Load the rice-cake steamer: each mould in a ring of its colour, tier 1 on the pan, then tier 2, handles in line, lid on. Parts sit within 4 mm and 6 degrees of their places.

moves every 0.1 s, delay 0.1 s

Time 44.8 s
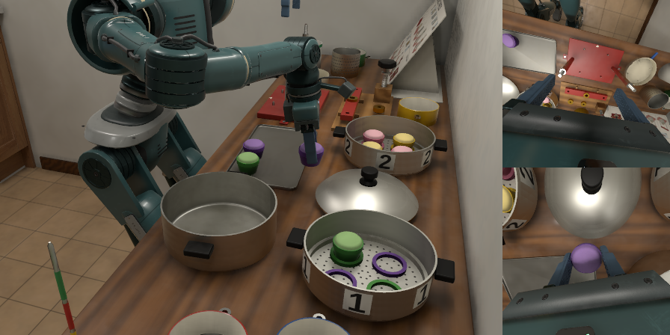C530 R530613466518598499486501401051e464553416 L524565587499600500532500595110e495519655

R527496439
R527498439
R527500440
R527501440
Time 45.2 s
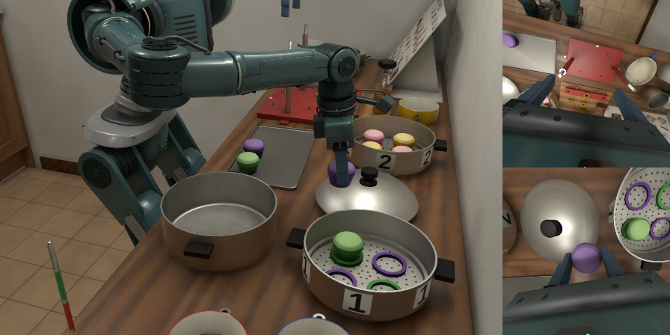C530 R540611443517599498486501401051e462553415 L524565587499600500532500595110e495519655

R527502441
R526503443
R521502454
R515502468
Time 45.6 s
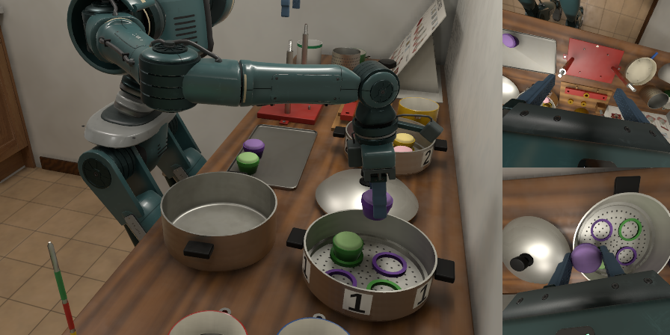C530 R552612415517599499486501401051e469555419 L524565587499600501532500595110e495519655

R509501483
R504501494
hold
hold
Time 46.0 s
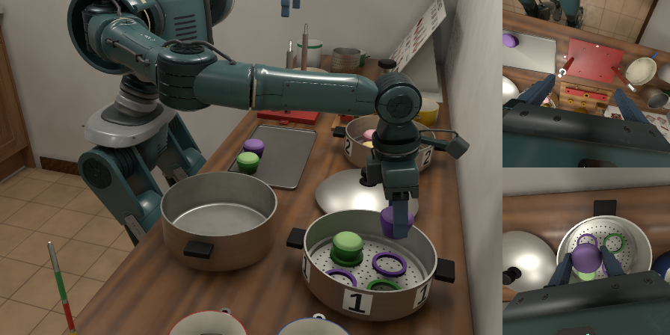C530 R555612408517598498486501401051e471555420 L524565587499600501532500595110e495519655

hold
hold
R501507500
R501515501
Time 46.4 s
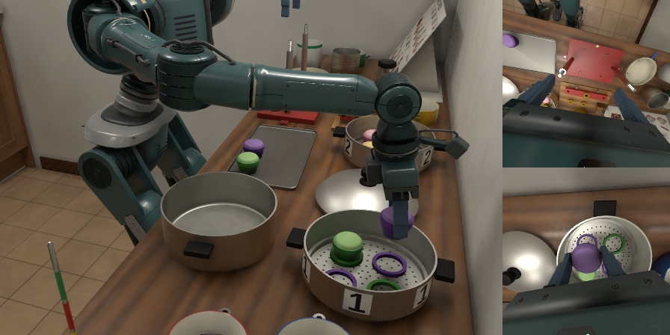C530 R555612409518598498486500401051e471556421 L524565587499600501532500595110e495519655

R500526501
R501532501
R501532501
R501525501
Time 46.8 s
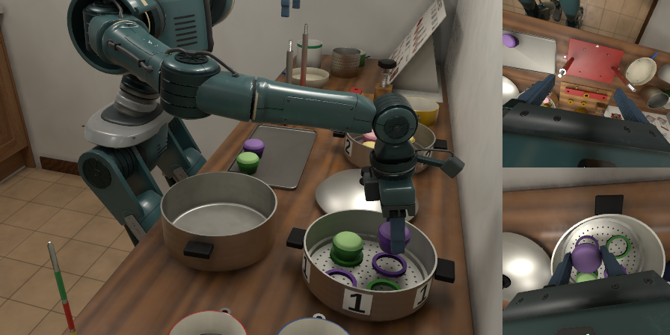C530 R555623409517598498486501401051e473561422 L524565587499600501532500595110e495519655

R500517501
R500510501500500500511
R500505500
hold
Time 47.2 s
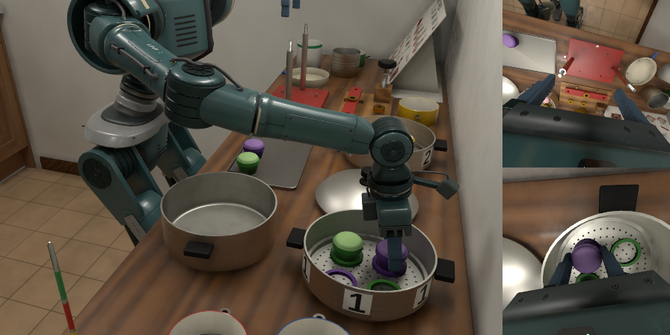C530 R555630409517598498486500401057e473564423 L524565587499600501532500595110e495519655

R500500500
hold
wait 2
R500496500
R500492500
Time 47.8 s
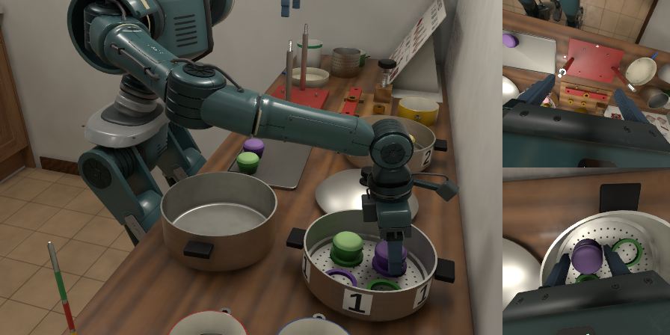C530 R555630409517598498486500401062e473564423 L524565587499600500532500595110e495519655

R500484500e498489497
R500478501
R497471504500500501500
R492469511500498502500
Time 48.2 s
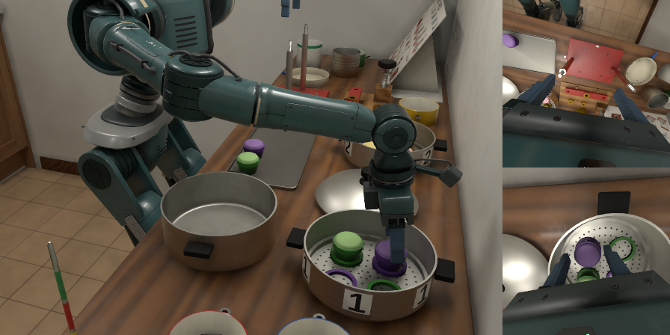C530 R555623410517598498486500401062e473560422 L524565587499600501532500595110e495519655

R483474523500494504500
R473481535501491506500
R465490544501489508500
R461495550500488509500
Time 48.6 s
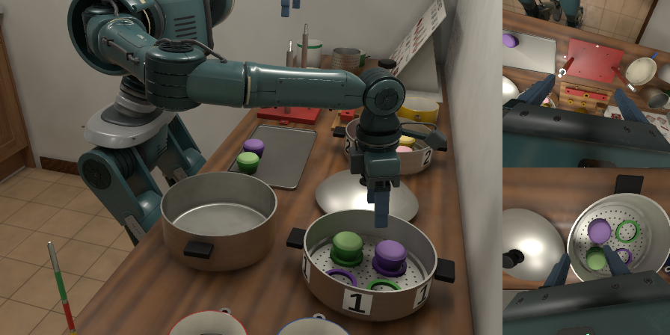C530 R545613423510600500497500400062e465554417 L524565587499600501532500595110e495519655

R459499554500487510500
R459500554500487510500
R458501553500487510500
R458503553499487510500e505496503
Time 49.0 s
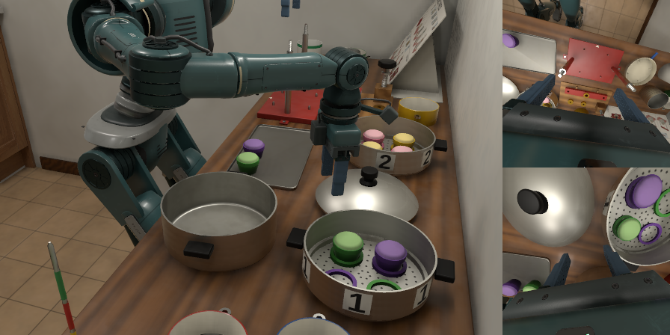C530 R530612443498600499514500401062e463553415 L524565587499600501532500595110e495519655

R458505554498487510500
R459508555498487510500
R458511553498487510500
R459512553497487509500
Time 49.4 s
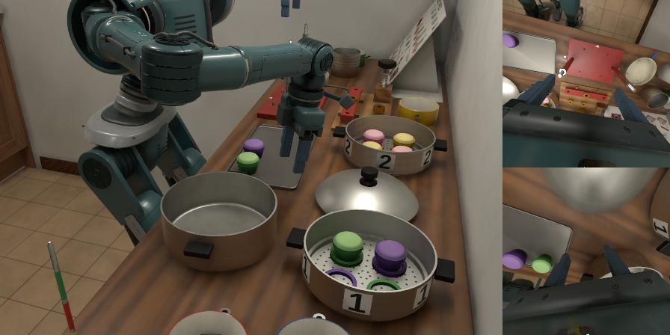C530 R513615466485599494532500405062e466552417 L524565587499600501532500595110e495519655

R460512552497487508500
R463510548497489508500e531507526
R471508537498491506500e526503524
R480505525498494504500e519502519
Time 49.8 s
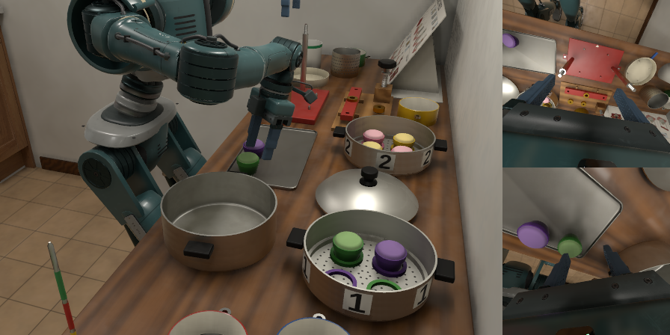C530 R496620488475596485550500413062e481555428 L524565587499600501532500595110e495519655

R489503513499497503500
hold
R500500501
hold
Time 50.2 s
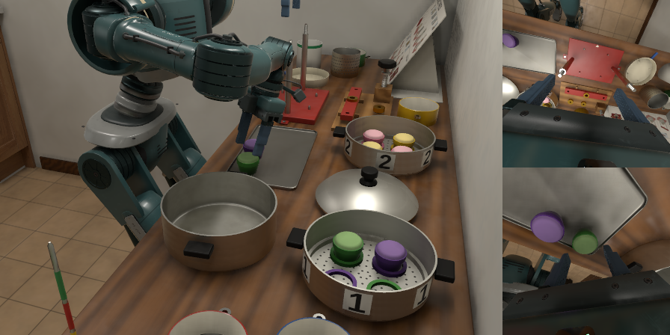C530 R493620491472595483552500415062e484556431 L524565587499600501532500595110e495519655

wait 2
R500505500
R499510500
R499518500500499500500
R499522500
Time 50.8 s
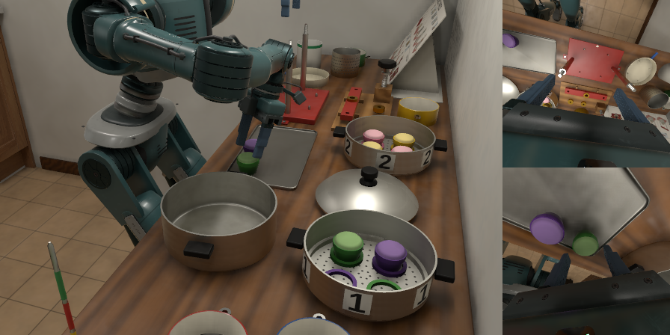C530 R493623491472595484552500415062e484558431 L524565587499600501532500595110e495519655

R499520500
R499514500
hold
R500502500
